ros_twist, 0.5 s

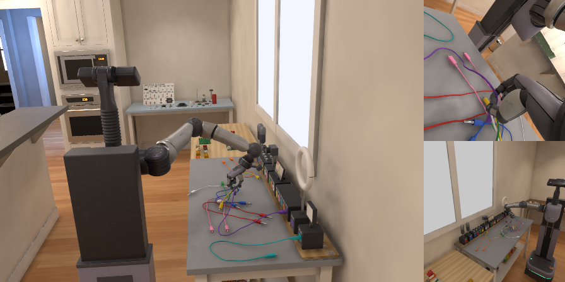R 196 -482 917, 0 0 -100, -13 99 0, 0, tips 14 35 90, 16 42 91, 5 38 53, -8 36 47. Base. Camera -1206 -336 1582, 96 -3 -29, -5 -100 -4

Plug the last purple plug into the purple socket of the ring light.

twist: {linear: {x: -0.080, y: -0.013, z: 0.035}, angular: {x: 0.00, y: 0.01, z: -0.81}}
gripper: {position: 0.000}
thumb: {thumb_x: 0.000, thumb_y: 0.000, thumb_z: 0.000}
index: {index_x: 0.000, index_y: 0.000, index_z: 0.000}
middle: {middle_x: 0.000, middle_y: 0.000, middle_z: 0.000}
ring: {ring_x: 0.000, ring_y: 0.000, ring_z: 0.000}
cmd_vel: {linear: {x: 0.000, y: 0.000}, angular: {z: 0.000}}
